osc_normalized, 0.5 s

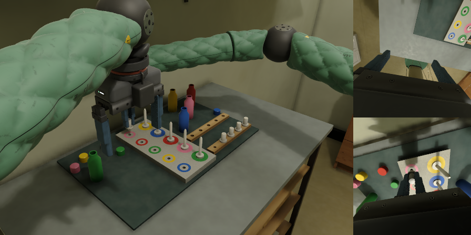R 925 -5 77, 0 0 -100, -1 -100 0, 14. L 596 240 302, 0 0 -100, 0 -100 0, 110. Base. Camera 236 523 610, 57 -64 -51, -74 -67 1

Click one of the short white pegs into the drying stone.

[-0.004, 0.005, -0.038, 0.000, 0.000, 0.000, 1.00, 0.002, -0.001, -0.001, 0.000, 0.000, 0.000, -1.00, 0.000, 0.000, 0.000]
